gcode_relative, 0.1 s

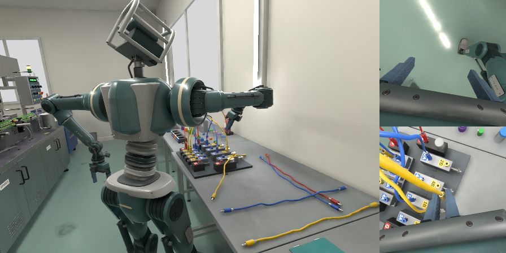R 571 -191 1026, 10 45 -89, 98 -21 0, 12. L 88 404 791, 0 -2 -100, 0 -100 2, 110. Base. Camera -624 -556 1332, 86 45 -22, 45 -89 -6

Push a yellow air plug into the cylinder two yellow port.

T1 G91 G1 X11.6 Y21.7 Z-12.5 A3.3 B-0.3 C2.9 S0.4
